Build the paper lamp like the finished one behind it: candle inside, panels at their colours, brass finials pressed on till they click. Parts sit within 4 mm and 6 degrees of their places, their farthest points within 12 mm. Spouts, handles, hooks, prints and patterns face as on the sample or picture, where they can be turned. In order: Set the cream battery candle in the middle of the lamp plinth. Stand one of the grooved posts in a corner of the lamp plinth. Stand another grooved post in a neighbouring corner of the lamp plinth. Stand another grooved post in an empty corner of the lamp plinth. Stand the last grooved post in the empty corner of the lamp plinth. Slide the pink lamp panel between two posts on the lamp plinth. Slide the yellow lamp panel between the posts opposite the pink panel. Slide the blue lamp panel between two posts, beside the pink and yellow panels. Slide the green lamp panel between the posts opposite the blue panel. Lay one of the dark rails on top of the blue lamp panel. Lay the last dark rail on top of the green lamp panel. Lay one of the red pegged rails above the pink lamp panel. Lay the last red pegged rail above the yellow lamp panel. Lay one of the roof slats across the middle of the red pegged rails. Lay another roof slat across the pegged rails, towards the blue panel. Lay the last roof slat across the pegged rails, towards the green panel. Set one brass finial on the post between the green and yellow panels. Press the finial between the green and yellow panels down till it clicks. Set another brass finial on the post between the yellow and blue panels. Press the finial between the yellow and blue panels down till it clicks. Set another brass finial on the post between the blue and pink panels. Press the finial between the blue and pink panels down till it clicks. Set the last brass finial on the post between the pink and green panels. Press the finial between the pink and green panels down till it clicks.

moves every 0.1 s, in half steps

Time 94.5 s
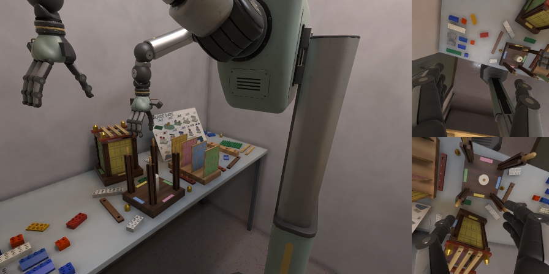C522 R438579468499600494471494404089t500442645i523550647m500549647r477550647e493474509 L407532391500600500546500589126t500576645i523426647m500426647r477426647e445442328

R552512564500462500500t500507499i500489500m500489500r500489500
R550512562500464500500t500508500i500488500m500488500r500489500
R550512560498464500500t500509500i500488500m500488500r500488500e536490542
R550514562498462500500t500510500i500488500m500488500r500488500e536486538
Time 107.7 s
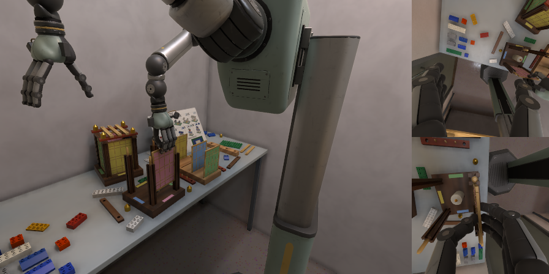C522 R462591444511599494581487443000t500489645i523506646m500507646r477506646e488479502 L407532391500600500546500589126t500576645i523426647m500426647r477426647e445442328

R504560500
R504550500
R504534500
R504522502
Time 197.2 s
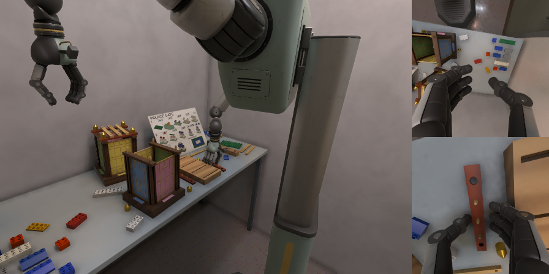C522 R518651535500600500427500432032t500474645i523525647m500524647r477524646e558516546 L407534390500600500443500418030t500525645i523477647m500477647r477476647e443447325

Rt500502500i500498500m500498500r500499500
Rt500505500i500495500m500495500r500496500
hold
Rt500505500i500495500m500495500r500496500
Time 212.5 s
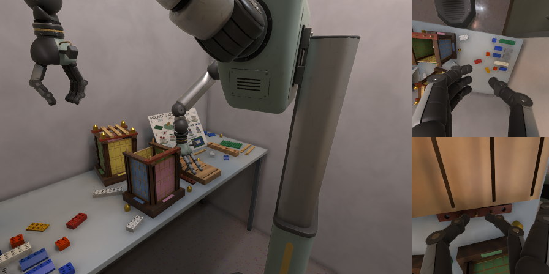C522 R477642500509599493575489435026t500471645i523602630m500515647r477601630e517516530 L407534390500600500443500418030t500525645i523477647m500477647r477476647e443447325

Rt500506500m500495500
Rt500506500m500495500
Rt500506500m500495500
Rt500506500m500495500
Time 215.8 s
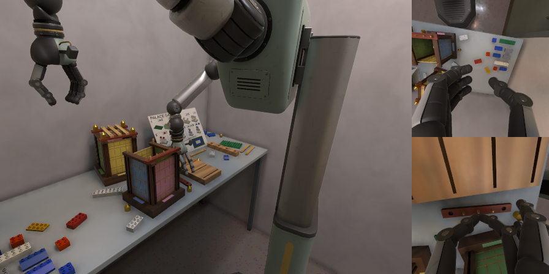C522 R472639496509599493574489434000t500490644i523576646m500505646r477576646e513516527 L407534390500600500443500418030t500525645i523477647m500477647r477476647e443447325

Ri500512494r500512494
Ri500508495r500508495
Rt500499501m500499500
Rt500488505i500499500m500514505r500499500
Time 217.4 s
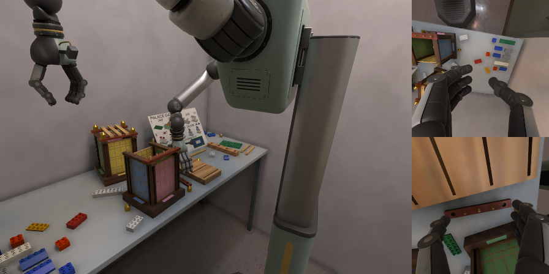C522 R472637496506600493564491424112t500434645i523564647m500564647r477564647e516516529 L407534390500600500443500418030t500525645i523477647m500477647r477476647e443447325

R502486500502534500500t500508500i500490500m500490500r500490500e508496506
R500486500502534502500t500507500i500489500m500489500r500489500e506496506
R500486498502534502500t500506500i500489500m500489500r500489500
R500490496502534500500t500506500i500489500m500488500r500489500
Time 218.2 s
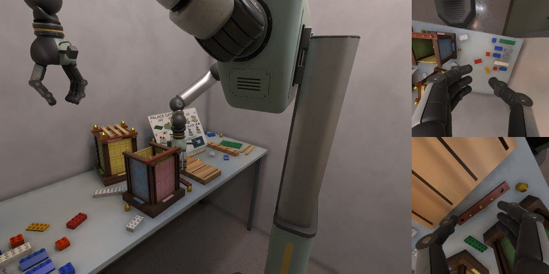C522 R471635495501600494518494402070t500450645i523538647m500538647r477537647e520518531 L407534390500600500443500418030t500525645i523477647m500477647r477476647e443447325

R500508498502536500500t500511500i500488500m500488500r500488500
R500508498502534500500t500510500i500494500m500495500r500495500
R502510496502534500500t500510500i500495500m500495500r500495500
R500510496504534500500t500511500i500496500m500496500r500497500
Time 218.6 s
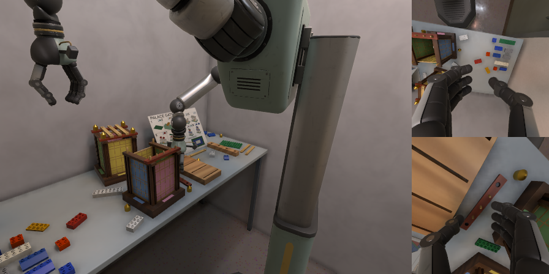C522 R471637495500600495492495400050t500461645i523528647m500529647r477528647e521521531 L407534390500600500443500418030t500525645i523477647m500477647r477476647e443447325

R500510498504536500500t500512500r500497500
R500508498502536500500t500502499i500497499r500498499
R502508498502534500500t500511497i500493498m500493498r500493498
R502510498502534498500t500503500i500499500m500499500r500499500e496510490
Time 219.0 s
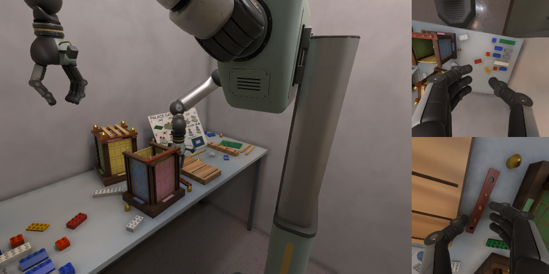C522 R470639494499600497466497406036t500470644i523523646m500524646r477524646e522525529 L407534390500600500443500418030t500525645i523477647m500477647r477476647e443447325

R500510498502534498500t500504500i500501500m500501500e494510490
R500512498502536500500t500507499i500498500m500498500r500498500e496514490
R502514498502536500500t500501500i500502500m500502500r500502500e500518490
R500512498502532500500
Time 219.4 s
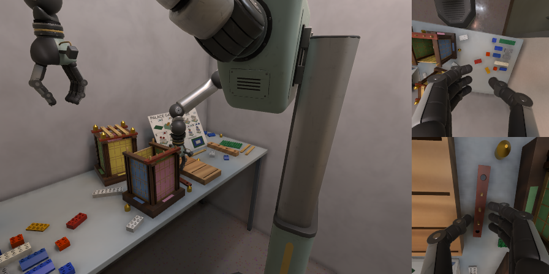C522 R470642494500600499442499418029t500476644i523522646m500523646r477522646e522528528 L407534390500600500443500418030t500525645i523477647m500477647r477476647e443447325

R502510500502528498500t500498501m500502500
R502508500502520498500
hold
R502500500500502500500
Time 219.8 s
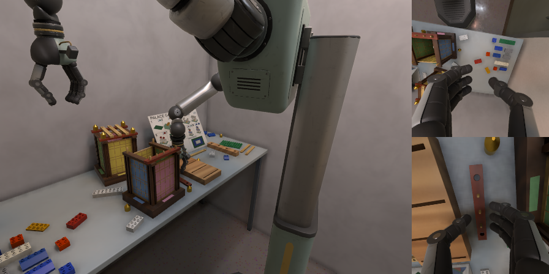C522 R470644494501600500431500428033t500474645i523525646m500524646r477525646e522530526 L407534390500600500443500418030t500525645i523477647m500477647r477476647e443447325

hold
hold
R504508498
R504516494
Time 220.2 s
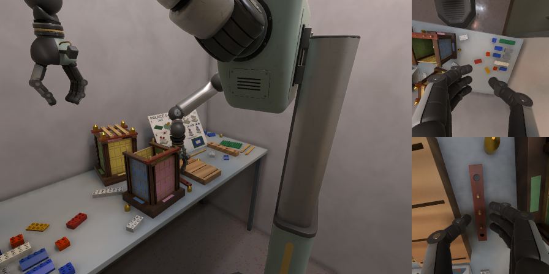C522 R470645494501600500430500428033t500474645i523525646m500524646r477525646e522530526 L407534390500600500443500418030t500525645i523477647m500477647r477476647e443447325

R504522494
R502522496
R502520498
R502518500
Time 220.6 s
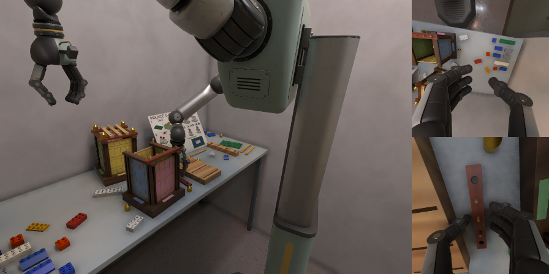C522 R470650493501600500431500428033t500474645i523525646m500524646r477525646e521533523 L407534390500600500443500418030t500525645i523477647m500477647r477476647e443447325

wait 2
R502500500
Rt500503500i500497500m500497500r500497500
Rt500505500i500496500m500496500r500496500
Ri500496500m500496500
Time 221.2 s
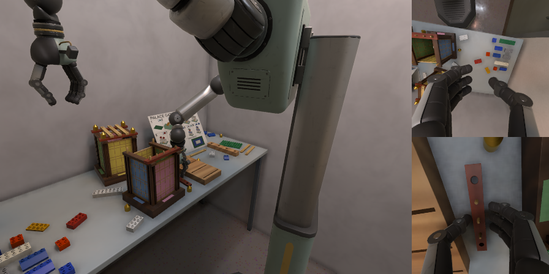C522 R470651493501600500431500428029t500475645i523523646m500522646r477523646e521534523 L407534390500600500443500418030t500525645i523477647m500477647r477476647e443447325

Rt500505500i500496500m500496500r500496500
Rt500505500i500496500m500496500r500496500
Rt500505500i500496500m500496500r500496500
Rt500505500i500496500m500496500r500496500
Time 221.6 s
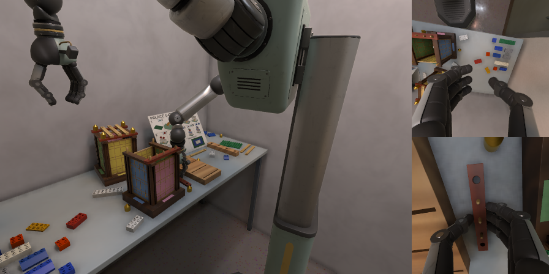C522 R470651493501600500431500428021t500479645i523518646m500518646r477519646e521534523 L407534390500600500443500418030t500525645i523477647m500477647r477476647e443447325

Rt500500499i500495500m500501500r500496500
Rt500503499i500499500m500499500r500501500
Rt500506498i500499499m500498499r500499499
R502496500t500508498m500497499
R502488500t500507498
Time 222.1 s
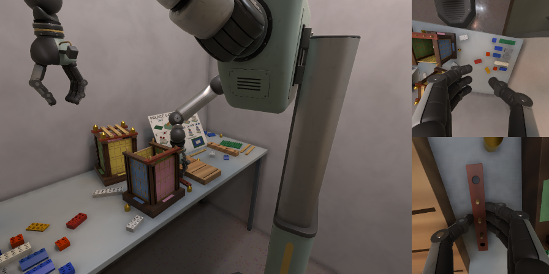C522 R470651493501600500431500428020t500480645i523518647m500518646r477518646e521534523 L407534390500600500443500418030t500525645i523477647m500477647r477476647e443447325

R502480500i500498499
R502474500i500497499r500497499
R502470500
R502464500
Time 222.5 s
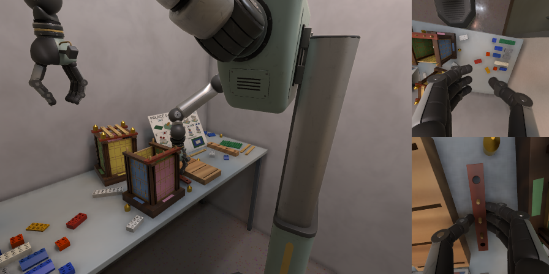C522 R470646493501600500431500428020t500480645i523518646m500518647r477518646e522532525 L407534390500600500443500418030t500525645i523477647m500477647r477476647e443447325

R500472500
R502486502
hold
hold
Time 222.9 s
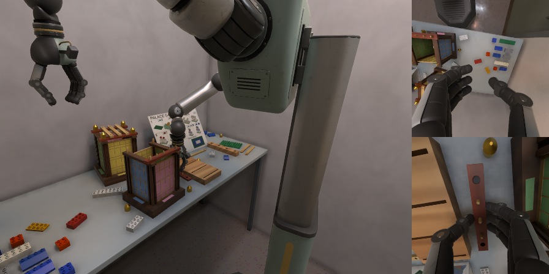C522 R470642493501600500431500428020t500480645i523518646m500518647r477518646e522530527 L407534390500600500443500418030t500525645i523477647m500477647r477476647e443447325

hold
R502482500500496500500
R500464500500490502500
R498440500500480502500e494464518
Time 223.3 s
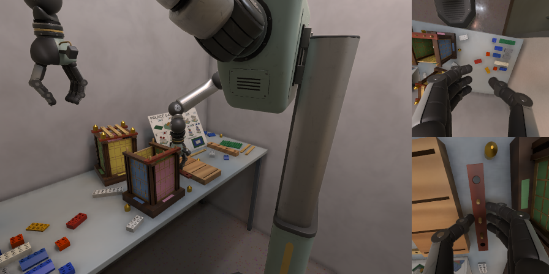C522 R470637493500600500434500424020t500480645i523518646m500518647r477518646e523528528 L407534390500600500443500418030t500525645i523477647m500477647r477476647e443447325

R498424500500472500500e490452520
R498416502500468500500
R494416500500466500500
R492418500500464498500
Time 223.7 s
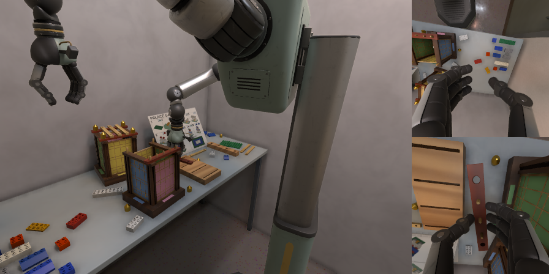C522 R468619493500600500455500411020t500480645i523518646m500518647r477518646e522518533 L407534390500600500443500418030t500525645i523477647m500477647r477476647e443447325

R490422500500464498500
R486426498498464500500e482448506
R484428498498464500500e472434500
R482432498500464500500e474432498
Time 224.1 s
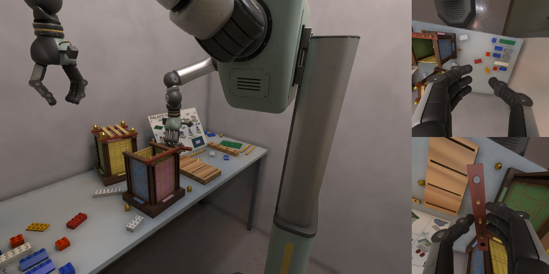C522 R465603493501600499481499402020t500480645i523518646m500518647r477518646e519506535 L407534390500600500443500418030t500525645i523477647m500477647r477476647e443447325

R478432498500462500500e470428492
R474438498500462498500e472440488
R468440498500464498500e470446482
R464444496500464500500e468440478
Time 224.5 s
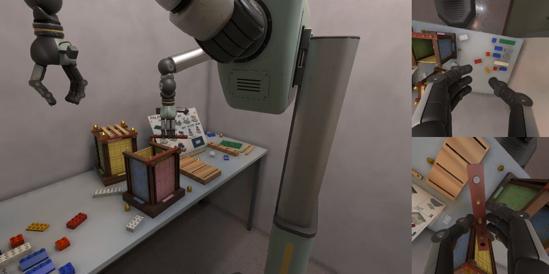C522 R459590493501600500509499400020t500480645i523518646m500518647r477518646e513492533 L407534390500600500443500418030t500525645i523477647m500477647r477476647e443447325

R458446496500464500500e466436472
R454452492500464500500e464442466
R452456488500464500500e462456460
R450456480500464500500
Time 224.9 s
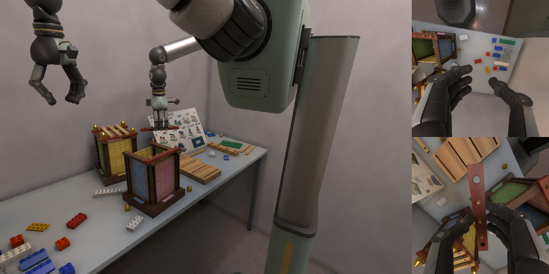C522 R448580491502600500536499407020t500480645i523518646m500518647r477518646e506480526 L407533390500600500443500418030t500525645i523477647m500477647r477476647e443447325

R454462474500466500500
R462472464500468500500
R468478456500470500500
R476490444500470500500
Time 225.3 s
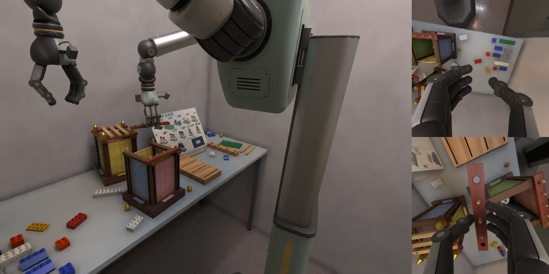C522 R439574482502600501557499418020t500480645i523518646m500518647r477518646e498475517 L407534390500600500443500418030t500525645i523477647m500477647r477476647e443447325

R480498436500468500500
R484510432500468500500
R486518434498470502500
R492526446498476502500
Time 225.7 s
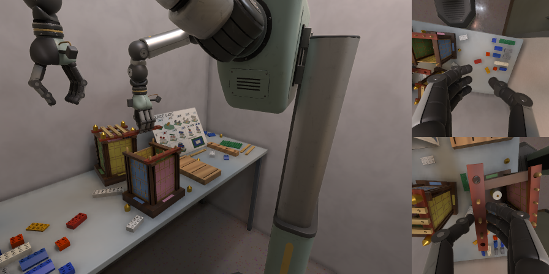C522 R435577468502600501574499433020t500480645i523518646m500518647r477518646e491476506 L407534389500600500443500418030t500525645i523477647m500477647r477476647e443447325

R496530464500482500500
R500534478500486500500e484514472
R500530488500488502500
R502516496
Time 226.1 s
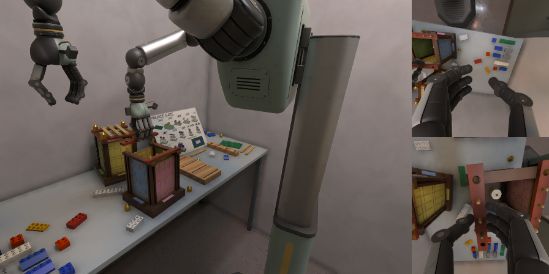C522 R433584463502600501581499441020t500480645i523518646m500518647r477518646e487479501 L407534390500600500443500418030t500525645i523477647m500477647r477476647e443447325

hold
hold
R504498502
hold
R504504504498498500500
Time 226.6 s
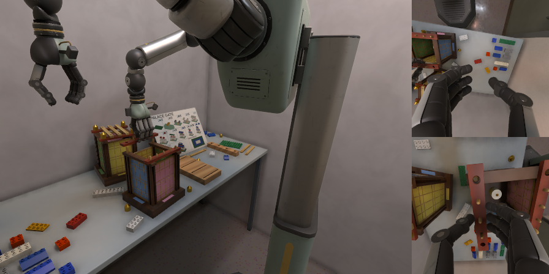C522 R434585463501600501581500441020t500480645i523518646m500518647r477518646e487480500 L407534390500600500443500418030t500525645i523477647m500477647r477476647e443447325

R504508504496498500500
R504512504
R504516502
R504520500
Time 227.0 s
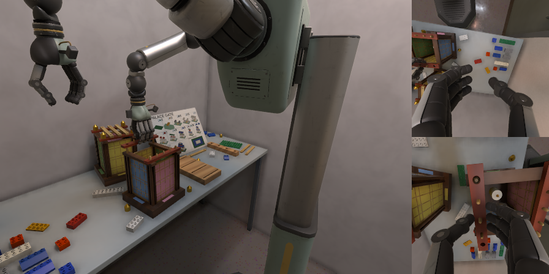C522 R434587464502600500581498442020t500480645i523518646m500518647r477518646e488482501 L407534390500600500443500418030t500525645i523477647m500477647r477476647e443447325

R502522500500500500500
R502524500
R504524500
R504514502
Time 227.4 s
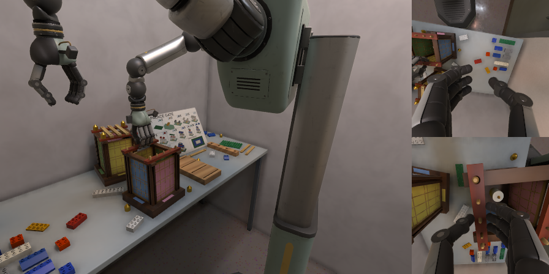C522 R434593464502600500581498442020t500480645i523518646m500518647r477518646e487485500 L407534389500600500443500418030t500525645i523477647m500477647r477476647e443447325

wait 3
Rt500502500i500498500m500498500r500499500
Rt500499500i500499500m500499500r500499500
Ri500501500m500501500r500501500
hold
Rt500499500i500502500m500502500r500502500
Ri500502500m500502500r500502500
Rt500496500i500504500m500504500r500504500
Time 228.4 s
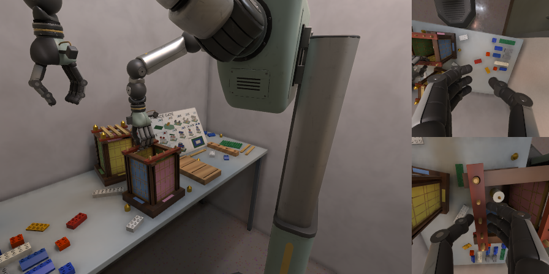C522 R434594464502600500581498442023t500479645i523520646m500520647r477520646e487486500 L407534390500600500443500418030t500525645i523477647m500477647r477476647e443447325

Rr500502500
Rr500502500
hold
R504490500i500501500m500501500
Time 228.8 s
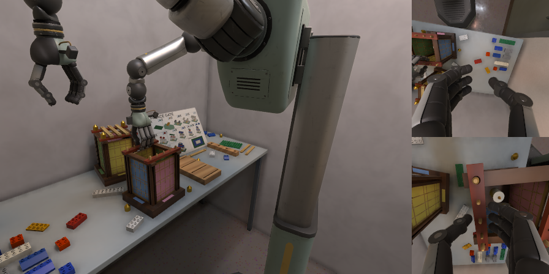C522 R434594464502600500581498442030t500475645i523523646m500523647r477523646e487486500 L407534390500600500443500418030t500525645i523477647m500477647r477476647e443447325

R502474502r500501500
R504460504500504500500t500502500i500499500m500499500r500499500
R510454508500510500500t500506498i500497499m500496499r500497499
R516454512500514500500t500501500i500499500m500499500r500500501
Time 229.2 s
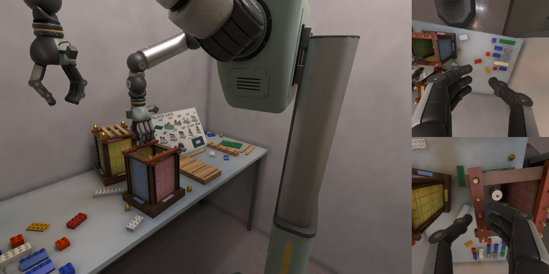C522 R434587465502600500579498439028t500477645i523522646m500522647r477522646e488482503 L407534390500600500443500418030t500525645i523477647m500477647r477476647e443447325

R520460520500514500500t500506498i500497499m500497499r500497499
R528468528500514500500t500499500i500500501m500500501r500500501
R534474534500516500500
R544480542500520500500t500497501m500501500
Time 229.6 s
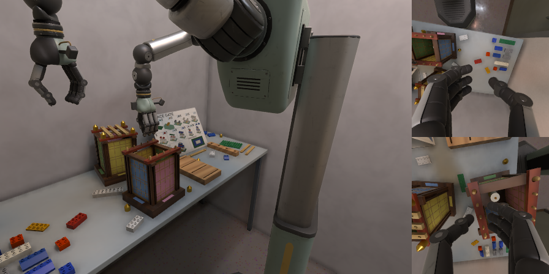C522 R439579470501600499572499431025t500479644i523522647m500521647r477522647e493478510 L407534390500600500443500418030t500525645i523477647m500477647r477476647e443447325

R552488550500524500500t500498501
R560496558500528500500e546496558
R568504564500532498500e554498562
R570510568500536500500
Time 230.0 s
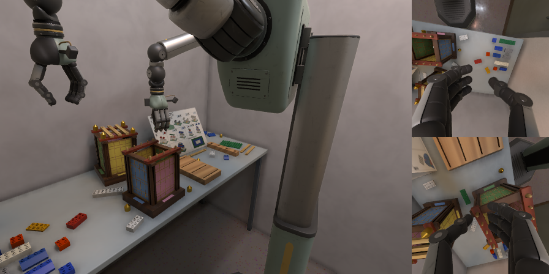C522 R452579481501600499556498417027t500477645i523522647m500522646r477522647e504477524 L407534390500600500443500418030t500525645i523477647m500477647r477476647e443447325

R570514568500536500500
R568518566500536500500
R566520564502538498500
R564522560502538498500
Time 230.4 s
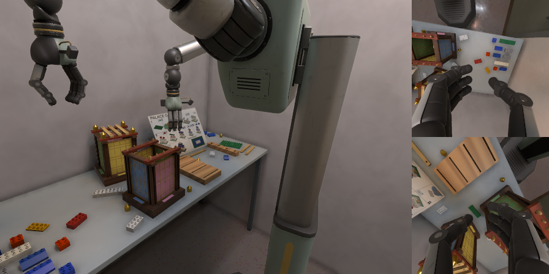C522 R466583496501600499531499405027t500477645i523522647m500522646r477522647e519480536 L407534390500600500443500418030t500525645i523477647m500477647r477476647e443447325

R560522558500536500500e564512538
R560522558500536500500
R558522556500536500500
R558524554502536500500
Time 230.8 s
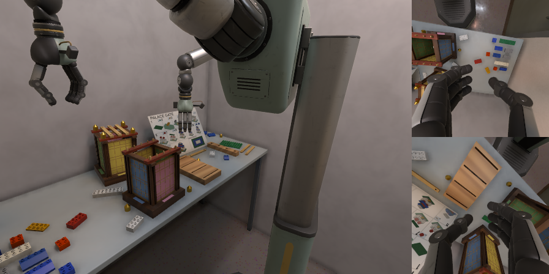C522 R479588508501600498503498400027t500477645i523522647m500522646r477522647e534483544 L407534390500600500443500418030t500525645i523477647m500477647r477476647e443447325

R558524552502536500500
R556526552500538500500
R554526552500538500500
R554526552500538500500e560510510
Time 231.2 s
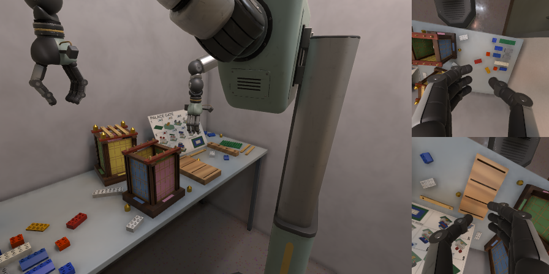C522 R491594519500600498475499403027t500477645i523522647m500522646r477522647e550487549 L407534390500600500443500418030t500525645i523477647m500477647r477476647e443447325

R554526552500536500500
R552524552502536500500
R554526550502536498500
R554528550500536500500
